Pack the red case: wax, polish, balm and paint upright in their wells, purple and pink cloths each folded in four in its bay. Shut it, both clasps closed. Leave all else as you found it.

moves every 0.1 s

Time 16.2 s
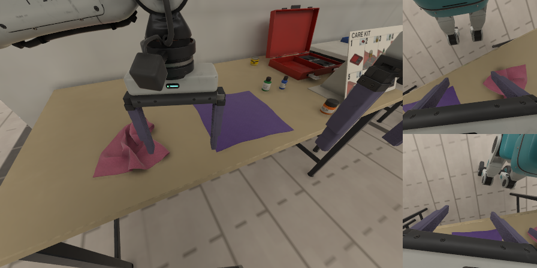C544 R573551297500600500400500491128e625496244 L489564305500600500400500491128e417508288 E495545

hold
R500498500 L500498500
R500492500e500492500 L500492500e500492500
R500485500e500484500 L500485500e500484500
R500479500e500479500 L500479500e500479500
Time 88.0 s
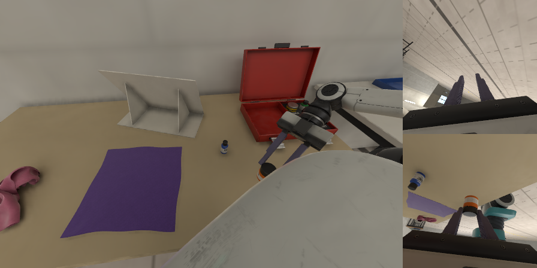C544 R552597314438567458556500417044e626529278 L311547120439561450579550465036e405555133 E462545

R539496547500531499500e504500475
R539496548500531499500
R539496548500531500500
R540497548500530500500
R541497548500531499500
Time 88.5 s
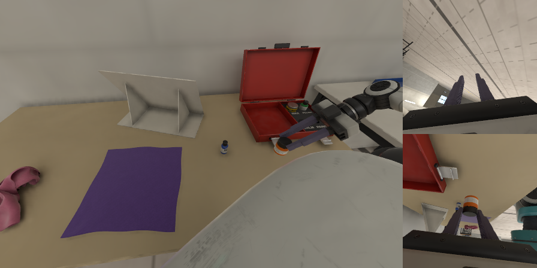C544 R572596337426567495506499400044e628529268 L311548120439561450579550465036e405555133 E462545

R542497548500531499500
R544498548501532499500e501509492
R544499548501533500500
R544500547501533500500
R545501547500534499500e500502499
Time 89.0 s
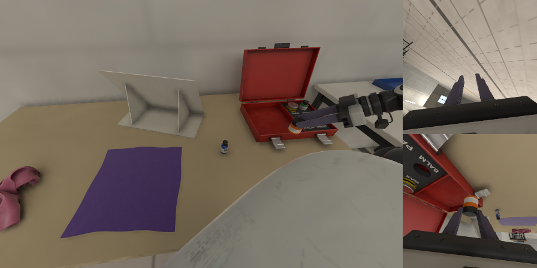C544 R597594364437567539447499415044e628532265 L311547120439561450579550465036e405555133 E462545

R545502546500534499500
R543502543501534500500
R541504539500533500500
R536506534500529499500
R525510525501521499500
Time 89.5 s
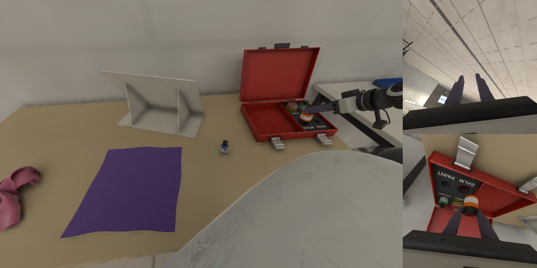C544 R621596387472567569407499463044e627527272 L311547120439561450579550465036e405555133 E462545

R515514515501514499500
R507514507500507500500
R500511502
R499506500
hold
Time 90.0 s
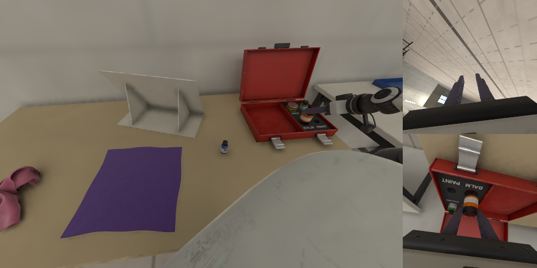C544 R627602393485567573402500481044e627527276 L311547120439561450579550465036e405555133 E462545

hold
R500501500
R500504500
R501507500
R501508500
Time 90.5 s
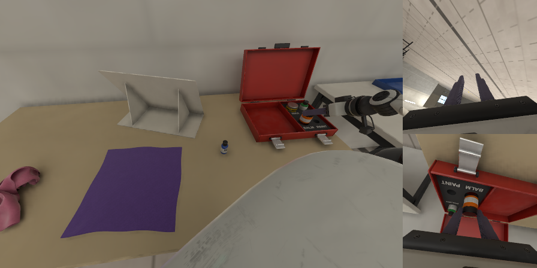C544 R628605393485567573402500480044e627528276 L311547120439561450579550465036e405555133 E462545

R500508500
R500509500
R500510499
R500509499
R500509500
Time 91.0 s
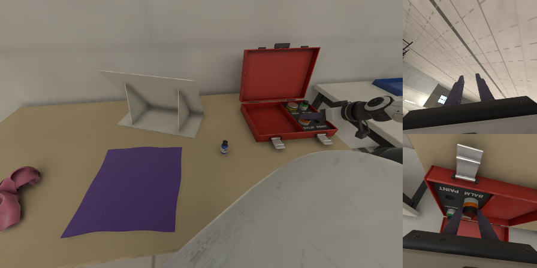C544 R628610393485567573402500480044e627532277 L311547120439561450579550465036e405555133 E462545

R500509500
R500507500
R500504500
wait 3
R500500500500500500500
hold
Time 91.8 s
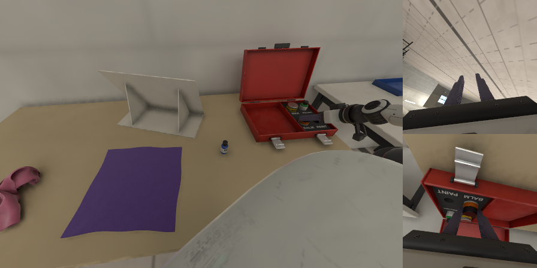C544 R628612393485567573402500480044e627534277 L311547120439561450579550465036e405555133 E462545

hold
hold
R500500500500500500514
hold
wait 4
R500498500
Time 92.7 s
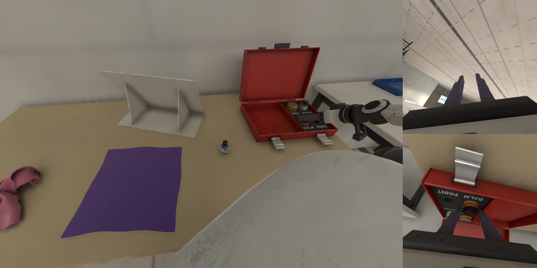C544 R628612393485567573402500480058e627534277 L311547120439561450579550465036e405555133 E462545

R500493498
R498486496499499500500
R492477495499498499500
R483475492499496498488
R469481487497491498500
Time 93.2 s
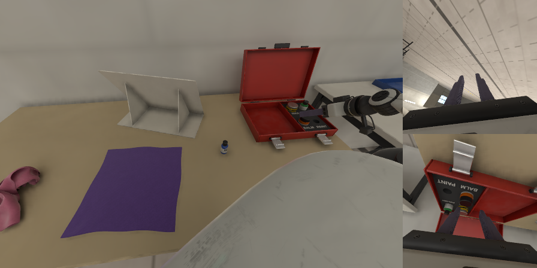C544 R622602390483568571403502476056e627526275 L311547120439561450579550465036e405555133 E462545

R457489483496487497500
R449495481496486496500
R445498479495484496500e495479502
R444498479495483496500
R444499479495484496500
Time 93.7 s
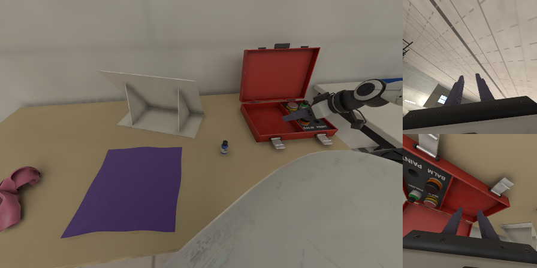C544 R593600379470576558414506448046e624514274 L311548120439561450579550465036e405555133 E462545

R445499478495484496500
R445499478495483496500
R445498478495483496500
R445498478494484496500e491489518
R445499478494484496500e491492521
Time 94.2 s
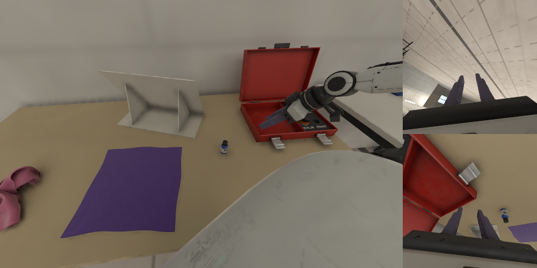C544 R562599366463584539435506424046e620506281 L311547120439561450579550465036e405555133 E462545

R445499478495484497500e492498523
R446498478495484497500
R447498478495484496500
R448499479495484496500
R453502481496486497500
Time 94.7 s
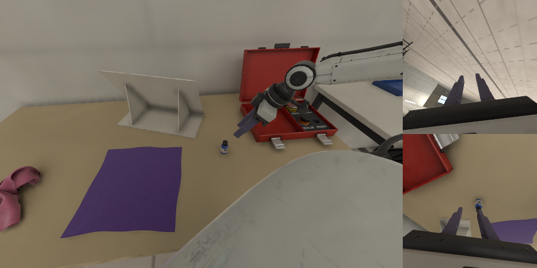C544 R533598354461590518461502408046e615509297 L311548120439561450579549465036e405555133 E462545

R463508485497489498500
R476513490498493499500
R488513496499496500500
R496510499
R500505499500500500500
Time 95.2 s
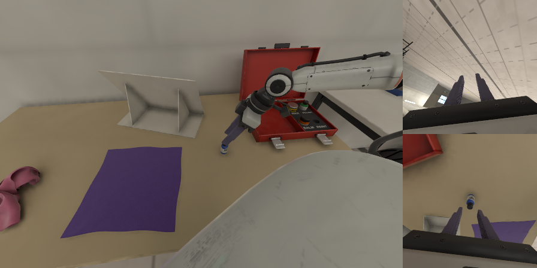C544 R524604350461591512470500405046e613520307 L311548120439561450579549465036e405555133 E462545

hold
hold
R500503501
R500508501
R499514500
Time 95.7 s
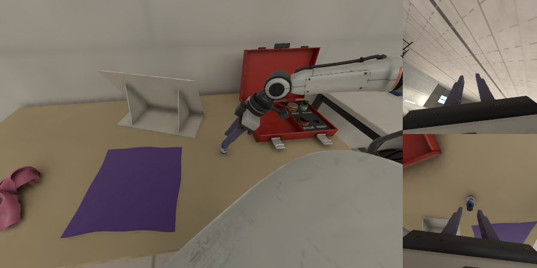C544 R524607350461591512470500405046e613521307 L311548120439561450579550465036e405555133 E462545

R499516500
R499514501
R500510500
R500505500
hold
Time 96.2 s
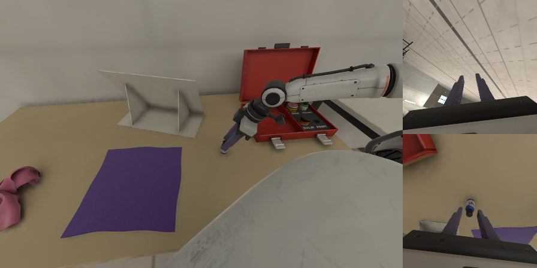C544 R524612351461591512470500405046e612524309 L311548120439561450579550465036e405555133 E462545

hold
R500499500500500500469
hold
R500500500
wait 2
R500500500500500500493
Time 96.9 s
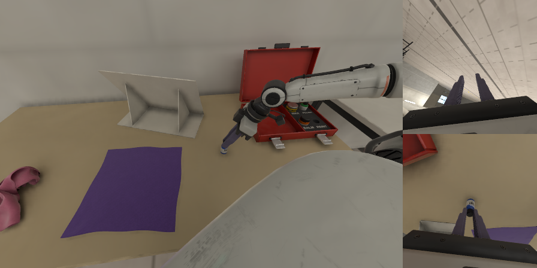C544 R524612351461591512470500405019e612524309 L311548120439561450579550465036e405555133 E462545

hold
hold
R500494500
R501486500
R503476501500501500500
R508470502499502500500
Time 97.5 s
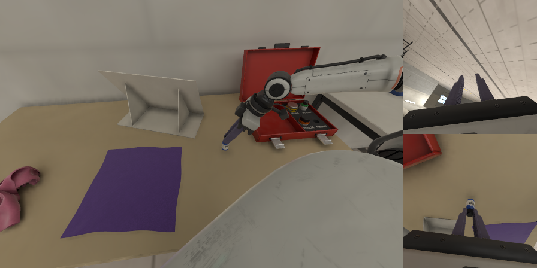C544 R524606351461591513469500405018e613521307 L311547120439561450579550465036e405555133 E462545

R520472507500506500500
R533478513500510500500
R544485516500513500500
R551490519500515500500
R555492520500516500500
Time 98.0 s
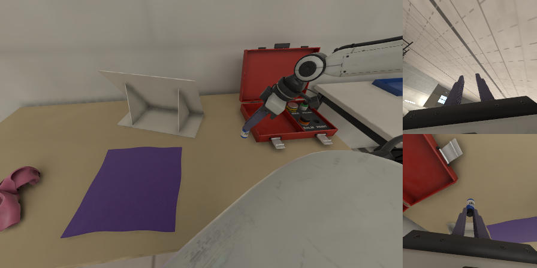C544 R547595359465591521448500414018e616507293 L311548120439561450579550465036e405555133 E462545

R555493520500517499500
R555493519500517499500
R555493519500516499500
R555494520500516499500
R555495520500517499500
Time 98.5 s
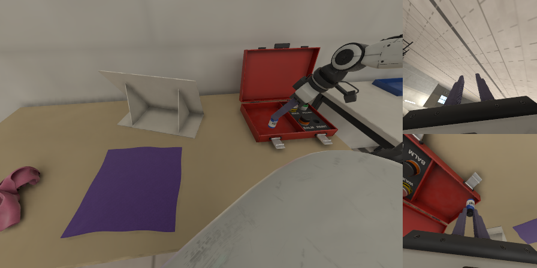C544 R577591370473591531424500435018e618503283 L311548120439561450579550465036e405555133 E462545

R555495520500517500500
R555495519500516500500e500500499
R555495519500516499500
R555496520500516499500
R555497521500516499500
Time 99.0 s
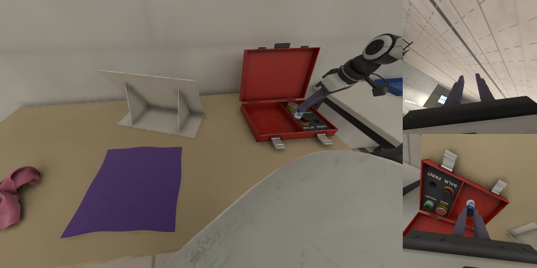C544 R608588381484591537408499462018e619505283 L311547120439561450579549465036e405555133 E462545

R555498521501516499500
R554501520501516499500
R553505520500516499500e497512521
R550511520500515499500
R544516519500513499500
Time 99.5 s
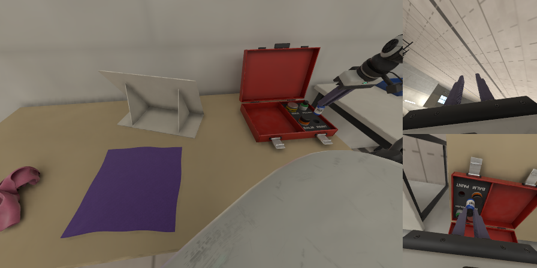C544 R637592392495592540401499490018e618513293 L311547120439561450579550465036e405555133 E462545

R531520514501510499500
R518521508501506499500
R507516503
R502511501
R500505500
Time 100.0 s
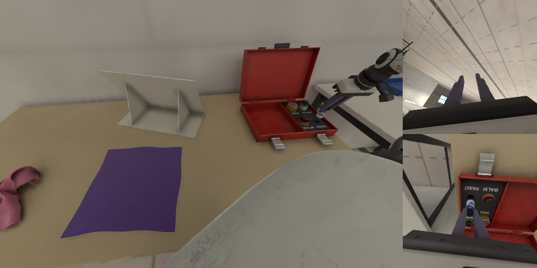C544 R644600395499591541400500497018e617521300 L311547120439561450579550465036e405555133 E462545

hold
hold
R500500500
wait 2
R500502500
R500504500
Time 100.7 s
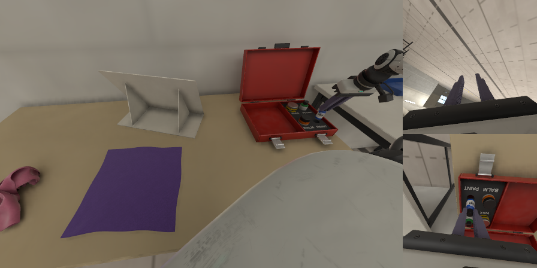C544 R644600395499591541400500497018e617521300 L311547120439561450579550465036e405555133 E462545

R501507500
R501509499
R500509499
R500509500
R501510500
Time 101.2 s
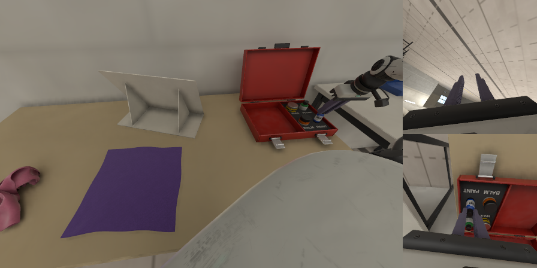C544 R645605395499591541400500497018e617523301 L311548120439561450579550465036e405555133 E462545

R501510500
R500510500
R499509500500501500500
R500507499
R500505499
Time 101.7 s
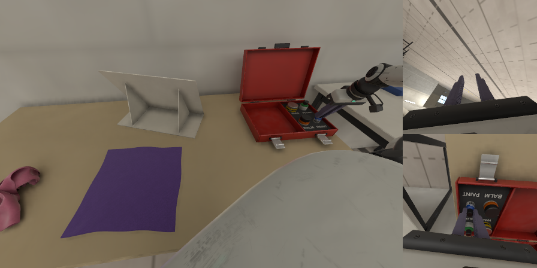C544 R645610395499591541400500498018e617525302 L311547120439561450579550465036e405555133 E462545

hold
R500501500
hold
hold
R500501500500500500516 L503502507497504498516
L507505517493510495500
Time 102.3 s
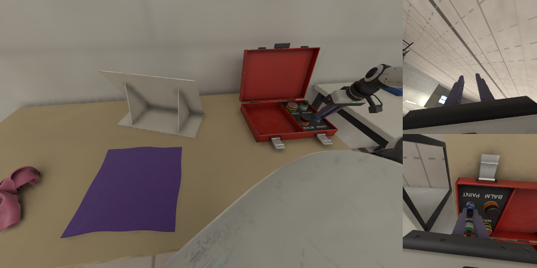C544 R645611395499591541400500498018e617525302 L311548120439561450579549464036e406555133 E462545

L512509529488517492500
L516513539484523490500
L518516546483526489500e514508492
L520516549485528489500e513505492
R500500500 L521517552487529490500e512506494
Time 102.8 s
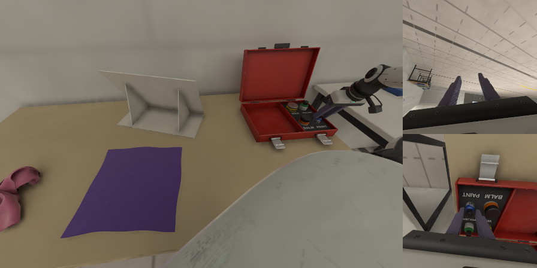C544 R645611395499591541400500498034e617525302 L320555143430560462559519421052e412560129 E462545

L520517551490527491500
L513511532495517494500e502509502
L504504511e496512508
Le494515511
Le494515512
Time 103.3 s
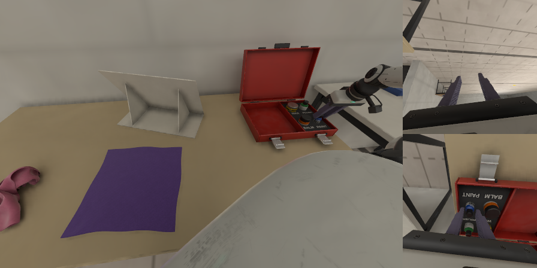C544 R645611395499591541400500498034e617525302 L326559157427563475538506408052e413566131 E462545

Le495515512
L500500500500500500500e495514513
R500500500500500500517 Le494514514
R499495499 L507505516499508498500
R498487498 L517513541498521494500e504507501
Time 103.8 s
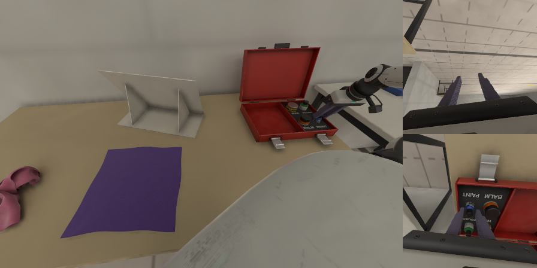C544 R644610395499591541400500498034e617524301 L327560160426564478533506406052e411573138 E462545

R491480494499498501500 L524518556499529491500e506502497
R479475488497496504500 L526521560501531489500e505498495
R466476481495493506500 L527521561504532488500e501503502
R454483475493490507500 L528520561505533488500
R447490472492488508500 L529519562505534488500
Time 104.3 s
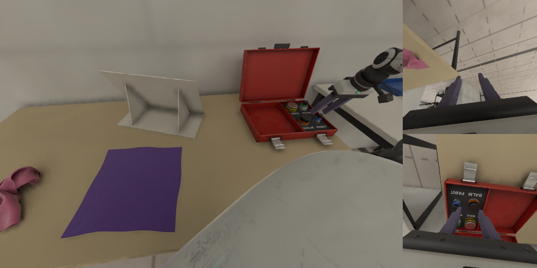C544 R630599386489593534401493488051e619515294 L341571192440577520476507403052e412575138 E462545

R444494472491486508500e500489490 L530519561505534488500
R442498472491485508500e499492494 L530518559505534489500
R442500471491484507500e499495498 L530518559504534491500
R443501472491484507500e499498501 L531518558503534493500
R443504473492484506500 L531517557503533495500
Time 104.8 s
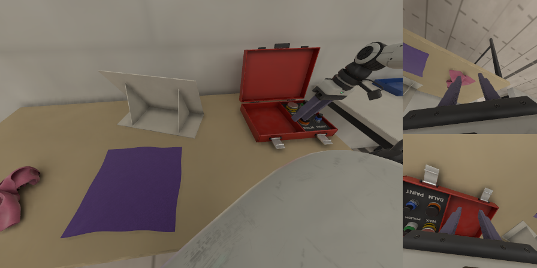C544 R599597371470595512410477464051e618510291 L358582225479583552425521437052e406572142 E462545

R444506474493484504500 L530517555502531497500
R446505474493484503500 L529516553501529500500
R452505477494486503500 L526515547501525502500
R461505481496489502500 L521512538501519502500
R467504484497491501500 L517510532501515503500
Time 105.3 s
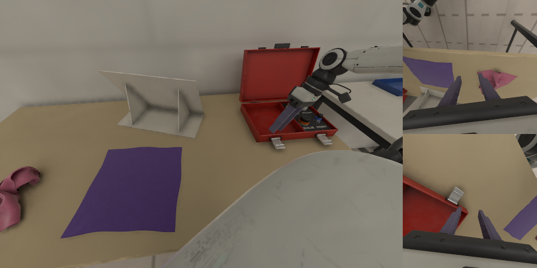C544 R572600357465594493424468444051e618513294 L373590252508583556404522481052e394558147 E462545

R466503484497491501500 L516511532501515504500e487512529
R458505481497489501500 L521514541500519505500e489537548
R450506478498487500500 L527517550499522507500e489535562
R447507477499486499500 L528517552497525509500
R447507477499485499500 L527517549496527510500
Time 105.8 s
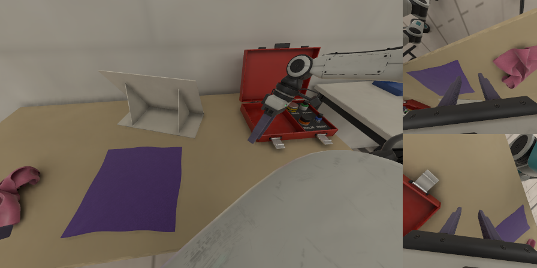C544 R547603346469593482438465430051e615520303 L386598275519586548402511519052e387570175 E462545

R447507477500485498500 L526516547494529510500
R447507477502485498500 L524516544493530511500
R447508478503484498500 L522515539493531511500
R448507479504484497500 L519514535492532511500
R447507480505483497500 L515512532493533512500
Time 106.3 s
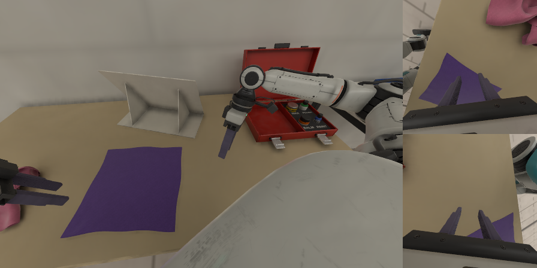C544 R518607334481596478460472413051e601548321 L399607298522595522429500571052e389569213 E462545

R447508480506483497500 L513511528494532512500
R447508479508483496500 L511510525494532513500
R446508479509483496500e432522520 L509510524495531513500
R446507480509484496500e433503519 L506512521496528511500
R449508482510485496500e437493515 L504516517498523509500
